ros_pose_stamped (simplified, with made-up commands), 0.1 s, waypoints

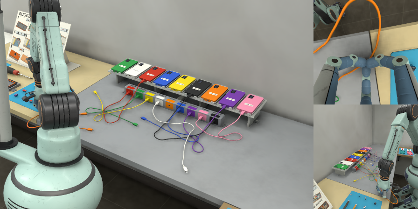R 247 351 8, -1 -1 -100, 70 71 -1, 0, tips 0 -7 133, 8 4 130, -6 5 133. Base. Camera -874 -842 1019, 74 41 -53, 48 -87 0
pose: {position: {x: 0.2473, y: 0.3514, z: 0.0079}, orientation: {x: -0.380, y: -0.925, z: 0.004, w: 0.001}}
gripper: {position: 0.0000}
thumb: {thumb_x: 0.0000, thumb_y: -0.0065, thumb_z: 0.1333}
index: {index_x: 0.0076, index_y: 0.0044, index_z: 0.1296}
middle: {middle_x: -0.0065, middle_y: 0.0050, middle_z: 0.1334}
base: {forward: 0.0000, left: 0.0000, turn_left: 0.000}

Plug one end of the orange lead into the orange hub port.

pose: {position: {x: 0.2472, y: 0.3514, z: 0.0029}, orientation: {x: -0.460, y: -0.888, z: 0.004, w: 0.002}}
thumb: {thumb_x: 0.0000, thumb_y: -0.0002, thumb_z: 0.1285}
index: {index_x: 0.0042, index_y: 0.0024, index_z: 0.1269}
middle: {middle_x: 0.0042, middle_y: -0.0026, middle_z: 0.1251}
base: {forward: 0.0001, left: 0.0005, turn_left: 0.000}
